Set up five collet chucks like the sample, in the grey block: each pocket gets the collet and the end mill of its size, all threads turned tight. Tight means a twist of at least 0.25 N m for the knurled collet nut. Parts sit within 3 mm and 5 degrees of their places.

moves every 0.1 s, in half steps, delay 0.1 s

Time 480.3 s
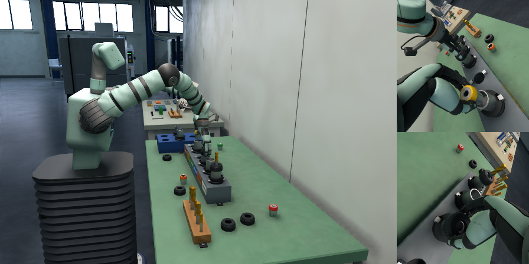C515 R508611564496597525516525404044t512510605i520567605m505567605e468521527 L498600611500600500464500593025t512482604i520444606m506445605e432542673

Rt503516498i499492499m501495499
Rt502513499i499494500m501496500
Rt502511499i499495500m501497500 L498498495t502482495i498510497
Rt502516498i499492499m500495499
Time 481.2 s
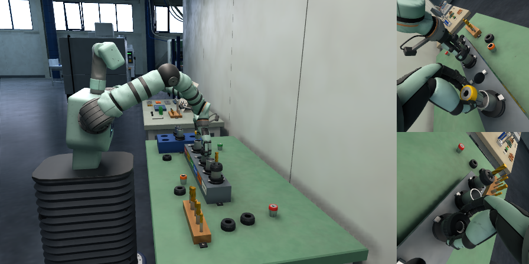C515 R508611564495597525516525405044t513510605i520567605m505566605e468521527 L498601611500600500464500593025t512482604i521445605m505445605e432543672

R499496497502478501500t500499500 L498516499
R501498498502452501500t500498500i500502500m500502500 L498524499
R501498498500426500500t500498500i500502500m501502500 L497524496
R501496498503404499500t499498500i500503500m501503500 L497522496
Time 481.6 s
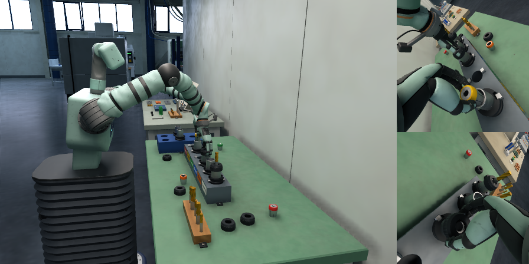C515 R508611564490597524534525409049t514507605i520569605m505568605e469521524 L498605611500600500464500593025t512482604i521445606m505445605e433545673

R500496500503394499500t499495500i500506500m500507500 L496518498
R499496502500392500500t500497500m500506500 L499510497t502482496
R499498502500392500500t500498500 L499504497
R499498502502392501500
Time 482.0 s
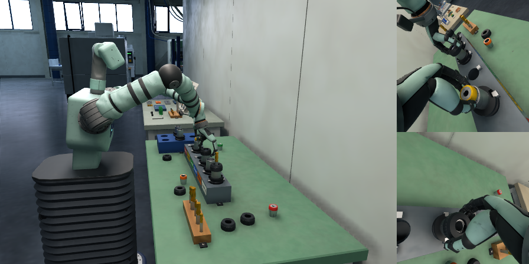C515 R508611564476597510588526459059t513503605i520574605m505574605e472522512 L498610611500600500464500593025t512482604i521445606m505445605e433548673

R499496502502392501500i500501500 Lt502484496i497510497
R497498501502392501500e515546438 Lm501507497
R496498503502390501500 Lt501485497m501506498
R495498502502392501500t500501500 Lt501484496i499510497
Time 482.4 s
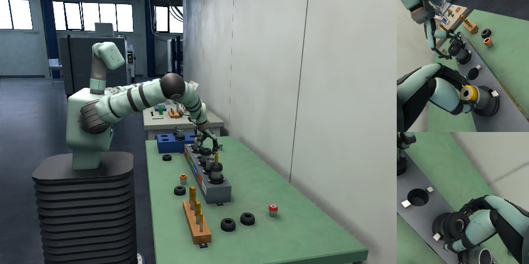C515 R508611564476597489589526538061t513502605i520575605m505576605e475530497 L498610611500600500464500593025t513482604i520444606m505445605e433548673

R496498500502392501500 Lt501482496
R493498501502392501500
R493498501502392501500
R494498499502392501500 Lt502484496
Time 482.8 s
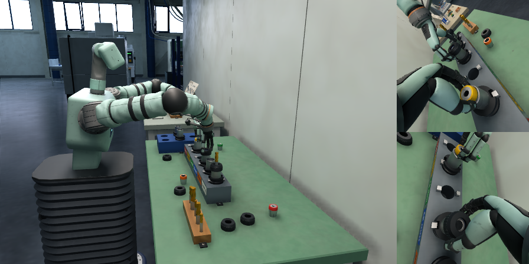C515 R508611565492597475532526591060t513503605i520576605m505576605e478542489 L498610611500600500464500593025t512482604i521445606m506445605e433548673

R494498499502390501500
R492498498499390502500e509536540
R493498496500392500500e510524552 Lt502485497i498509497
R495496497500392500500
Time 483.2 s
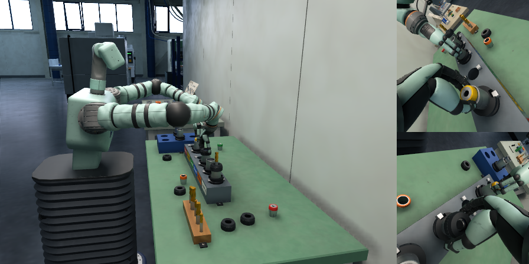C515 R508611564513597478453525584060t513503605i520576605m505576605e480553493 L498610611500600500464500593025t512483604i521445606m506445605e433548673

R494496495498390499500 Lt502484496
R495498496498390499500
R498498495499392497500 Lt502482496i498510497m499507498
R498496495499392497500
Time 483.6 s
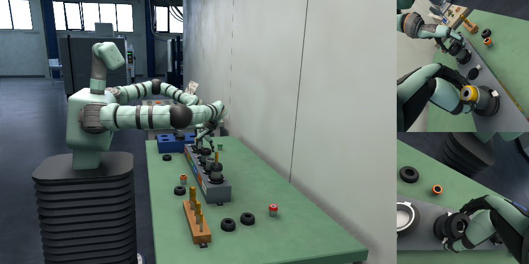C515 R508611564524597496406525522060t513503605i520576605m505576605e481557503 L498610611500600500464500593025t512483604i521445605m506445605e433548673

R498496495498390499500 Lt502481495m500507497
R498496495496392498500
R500498496497416496500
R499498497499460497500
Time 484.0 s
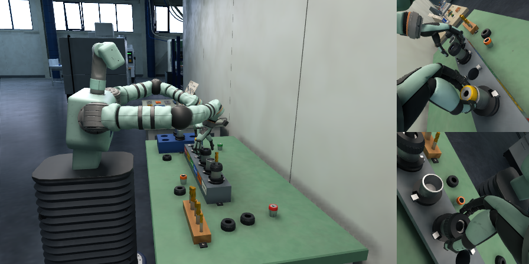C515 R508611564520597516421525445060t513503605i520576605m505576605e481559510 L498610611500600500464500593025t512482604i521445605m506445605e433548673

hold
hold
hold
Li498511497
hold
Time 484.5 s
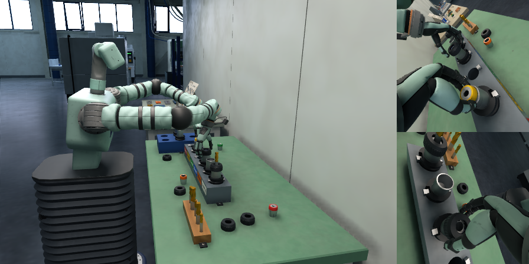C515 R508611564518597519432526432060t513503605i520576605m505576605e481559510 L498610611500600500464500593025t512482604i521445605m506445605e433548673

L497498501
Lt502482496
hold
R498496499
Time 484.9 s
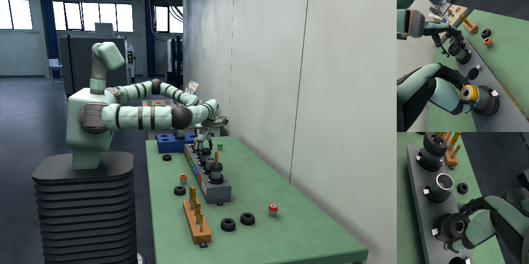C515 R508611564518597519432526432060t513503605i520576605m505576605e481559510 L498610611500600500464501593025t513482604i521444606m506445605e433548673

Lt502484496m499507498
Rt500504500i500494500m500494500 Lt501492499i498506499m500504499
R498498499500502500500t500510500i500489500m500489500 L498496499t500500499i500501500m501500500
R498498499500506500500t500504500i500498500m500498500 L498494499t500501500i500499500m500499500
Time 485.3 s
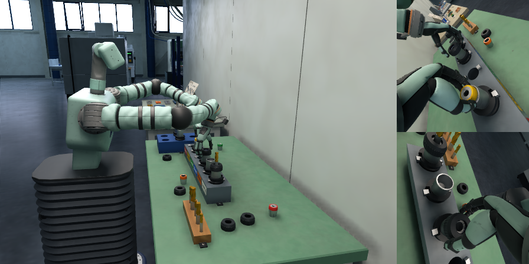C515 R508611564518597519432526432058t513504605i520574605m505574605e481559510 L498610611500600500464501593025t513482605i521444606m505445605e433548673

R498498499500506500500t501518498i499492500m500492499 L498492499t500501500i500498500m500498500
R497496501500520500500t502532493i498486498m499485496 L494484499t500502500m500498500
R496496500500548500500t504540487i498480496m499480494 L490472502t500503500i500498500m500497500
R495496502501576498500 L474474507t500507500i500490499m500491500
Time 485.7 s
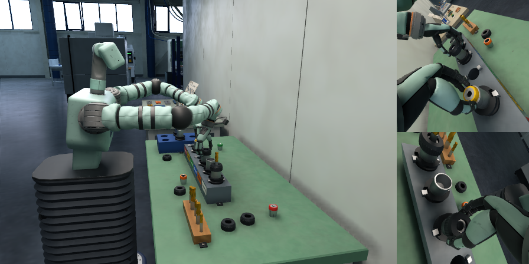C515 R508611564519597517426525438045t513511605i520568606m505569605e481559510 L498609611500600500464500593029t513484604i521442606m506442605e433547673

R495496502501598498500t504540485i498478495m500478493e503490486 L448486515t500511500i499486499m500486500
R494496504501610498500t503537487i498479495m500479494 L429500523t500515500i499483499m500483500e456484532
R496496505501612498500t502532491i498483497m500483496 L420512527t500517500i499483500m500482500e447492536
R498496504503614499500t501526494i498486498m501487497 L417520528t500516499i500486500m500482500e445500535
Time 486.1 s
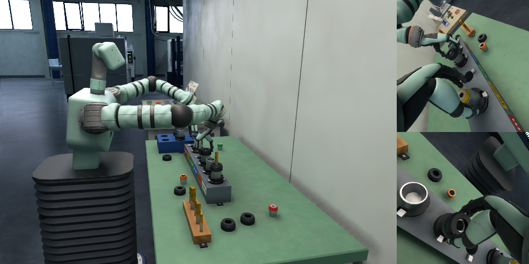C515 R508612564526597499403526501044t513511605i520567605m505568605e481556506 L488606615501600500464500593054t512495605i520428605m506429606e425543679

R501496503501612498500t500520497i499490499m501490499 L419524529i500491499
R503496504501612498500t499515498i499493499m501493499 L420530527i500494499
R504496502501612498500t499511499i499494500m500494500e493476454 L421538528
R504496500501612498500t500510499i499495500 L430546526
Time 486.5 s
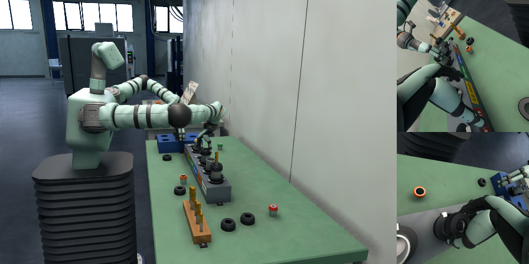C515 R508611565516597480439526575045t513510605i521567605m506568605e481554496 L471612621501600500464501593081t512510603i520413605m506411606e411543687

R505498498500612500500t500516497i498492499m500491498 L438556521
R505498498500614500500t501526495i498487498m500486497e489446486 L449562517
R504496495501614498500t502535490i498482497m499482495 L465564512
R504496495501612498500t503538488i498482496m499481494 L479556506502500501500
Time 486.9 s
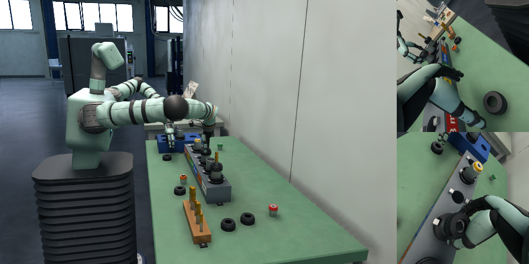C515 R508612565495596474518526595045t513510605i521567605m506568605e478544490 L457625626501600500464501593081t512510603i520411604m506411606e401547691

R503498495500612500500t503536489m499482495 L490542502
R503496495500614500500t502534490i497483497m500483496 L496526498
R501496494497614501500t502530492i497485497m500486496
R499496493499614502500t501525495i498489499m500489498e486452573
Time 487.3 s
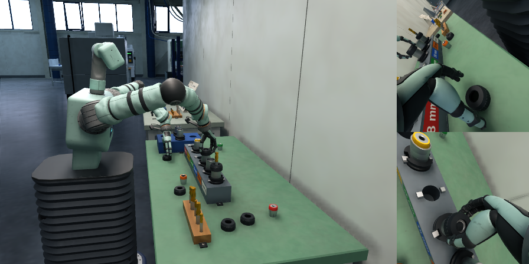C515 R508612565478597488584525548044t513510605i521567605m505567605e476531495 L454635627500600500464500593081t512510603i520411604m506411606e402552691

R500496491500614500500t501519497i498491499m500491498
R498496490498614499500t501516498i499493499m500493499
R497498492497614501500t500513498i499494499
R496496494500612500500t499515498i499493499
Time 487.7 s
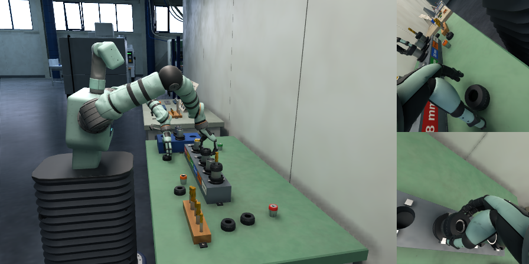C515 R508612564476597509591526466045t514510605i520567605m505568605e472522510 L454635627500600500464500593081t512510603i520411604m506411606e403552691

R495496493500612500500t500521496i498490499m500490498
R494496495500588500500t502531493i498486498m500485496
R495496497500540500500t503534491i498484497m500484495
hold
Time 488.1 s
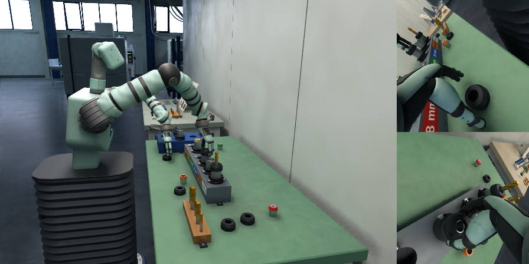C515 R508612564489597524539526412045t513510605i520567605m505567605e469521523 L454635627500600500464500593081t512510603i520411604m506411606e403552691

R497496496500500500500t503532491
Rt502530492i498485497m500485496
Rt501516498i499492499m500492499
Rt499500500i500499500m500499500
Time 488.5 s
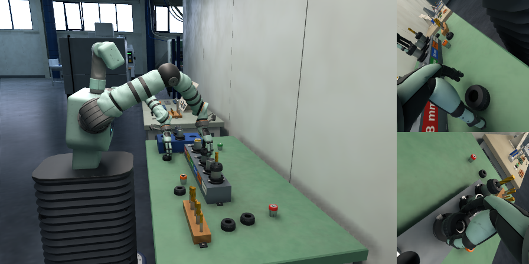C515 R508612564490597524536526410044t513510605i521567605m505567605e469521524 L454635627500600500464500593081t512510603i520411604m506411606e403552691

R497494496t500499500i500501500m500501500
R497490496t500499500i500502500m500502500
R498488499500488500500t500499500i500502500m500502500
R498486499500468500500t500498500i500503500m500503500
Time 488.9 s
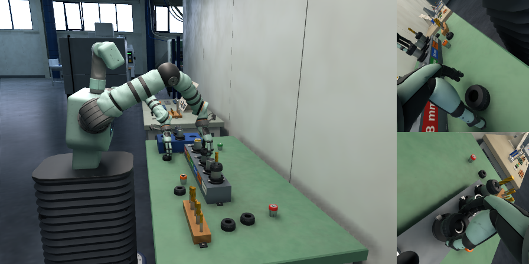C515 R508611564490597524537526411049t513508605i521569605m505569605e469520524 L454635627500600500464500593081t512510603i520411604m506411606e403552691

R501482498500442500500t500493500i500507500m500507500
R500476500502418501500t500492500i499509500m500509500
R500468500502406501500m500506500
R500462500500402500500t500497500e506498434
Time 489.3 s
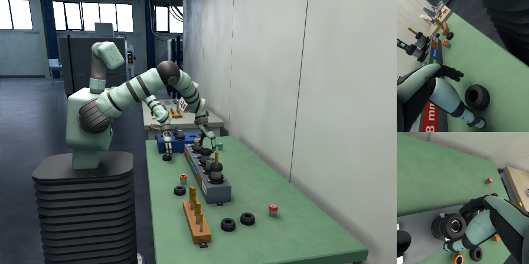C515 R508606564479597516575526440064t513501605i520577605m505577606e469518516 L454635627500600500464500593081t512510603i520411604m506411606e403552691

R496460498501400498500e504502428
R487458494501400498500
R472468484501400494500t500501500
R455486473503400488500
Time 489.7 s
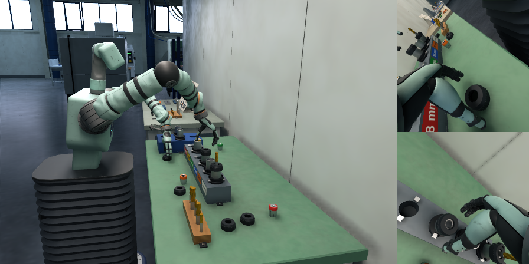C515 R506598563476597497597524509067t513499605i520579605m505578605e470518500 L454635627500600500464500593081t512510603i520411604m506411606e402552691

R439504466509402487500
R429518458513402486500
R426540455515404487500
R428568456515410492500e484566414
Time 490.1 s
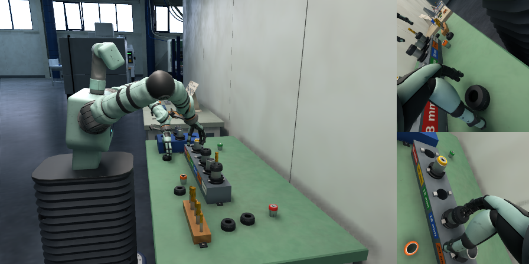C515 R494600556494599492565511576066t513500605i520579605m505578605e468526476 L454635627500600500464500593081t512510603i520411604m506411606e402552691

R440592464513428495500
R460608478512452499500
R475606488506472501500
R487582494504488502500
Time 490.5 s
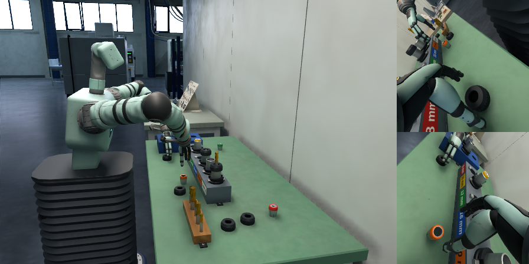C515 R483622549500600499523501597066t513500605i520579605m505578605e467541463 L454635627500600500464500593081t512510603i520411604m506411606e403552691

R493548496502496501500
R495518497
hold
hold
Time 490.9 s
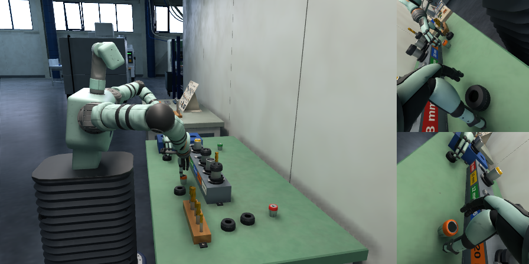C515 R482631549500600500519500598066t513500605i520579605m505578605e469549464 L454635627500600500464500593081t512510603i520411604m506411606e403552691

L498498499
hold
hold
R499498502
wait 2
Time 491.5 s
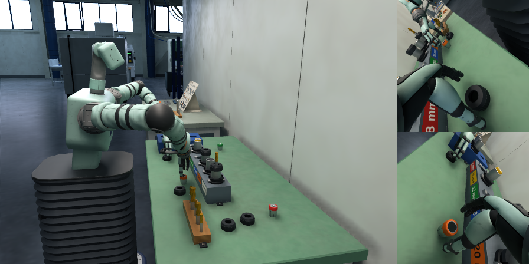C515 R483631549500600500519500598066t513500605i520579605m505578605e469549464 L454635627500600500464500593081t512510603i520411604m506411606e403552691

hold
R496512498t500505500i500494500m500495500 L499514497t500489502i500505501m499505500
R496528500t500510500i500489500m500489500 L499530497t500484502i500511501m499511500
R497528501t500511500i500488500m500488500 L497530496t500485501i500513501m500511500
